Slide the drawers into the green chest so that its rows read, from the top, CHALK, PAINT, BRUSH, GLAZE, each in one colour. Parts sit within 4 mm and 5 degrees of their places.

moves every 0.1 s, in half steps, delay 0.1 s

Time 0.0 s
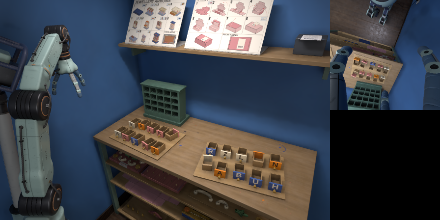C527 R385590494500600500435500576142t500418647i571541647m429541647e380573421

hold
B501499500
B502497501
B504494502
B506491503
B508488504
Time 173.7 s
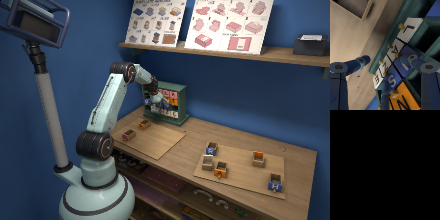C527 R482678604522593529556463574071t500457646i538523647m462522646e442578514

R412512443497502502500i500499499
R389520450495502504500
R383526464494502505500i500499500
R388534475494502505500
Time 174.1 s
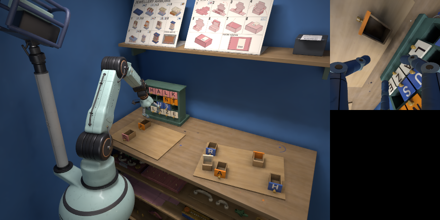C527 R460682593521594527558466574071t500457646i538522646m462522646e433570510

R404540481495502506500
R439538487
R473532493
R492520499
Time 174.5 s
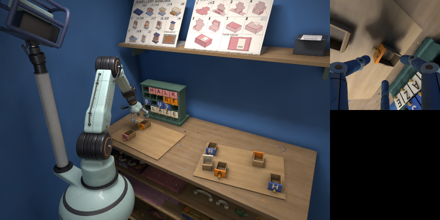C527 R446690590519595525559469574071t500457646i538522647m462522646e428571512

hold
hold
hold
R499518496
R500538493497500500500
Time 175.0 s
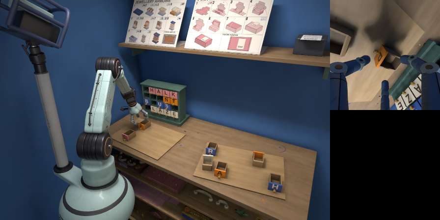C527 R446691590519595525559469574071t500457646i538522647m462522646e428572513

R500550493
R499548498
R500538500
R500524500
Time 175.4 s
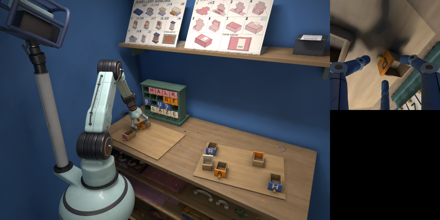C527 R446701589519595523559470575071t500457646i538522647m462522646e428578518

R499512498
R500504500
hold
Rt500505500i495497500m505497500
Rt500511500i490494500m510494500
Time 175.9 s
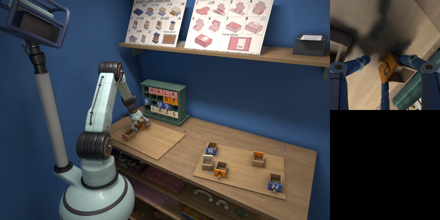C527 R446704589519595523559470575071t500457646i538522647m463522646e428579518

Rt500511500i490494500m510494500
Rt500511500i489493500m510494500
Rt500511501i501501500m499501500
Rt500511500
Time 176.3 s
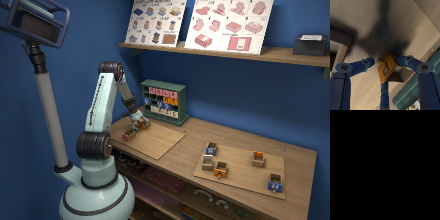C527 R446703589519595524559469575052t500470646i532517648m468517647e428578518

Rt500512500i501502499
Rt500513500
Rt500507500i497499499m502499499
Rt500500498i492496498m508496498
